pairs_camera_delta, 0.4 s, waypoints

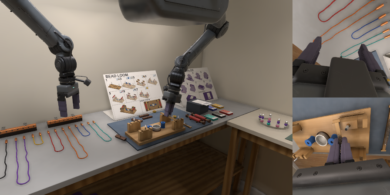R 117 92 1010, -23 96 12, 79 11 60, 7. L -347 57 846, -2 96 28, 16 -28 95, 94. Base. Camera 457, 2 -96 -28

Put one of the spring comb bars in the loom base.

R: position x=+0 y=+6 z=+1 rotation rx=+5.4 ry=+2.2 rz=-7.2 grip=-2 | base forward=+0 left=+0 turn_left=+0.0
